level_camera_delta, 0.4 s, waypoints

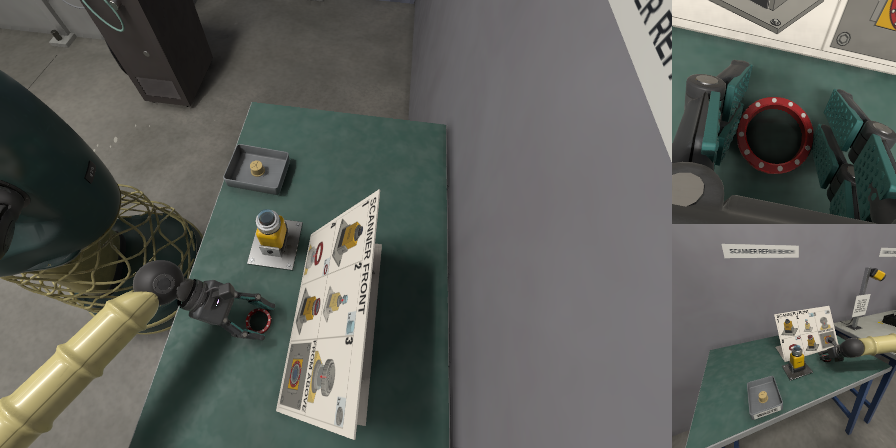R -167 781 143, 72 67 -18, -24 0 -97, 58. Camera 813, 1 89 45, 100 -2 0

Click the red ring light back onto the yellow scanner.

R500470500500500500489
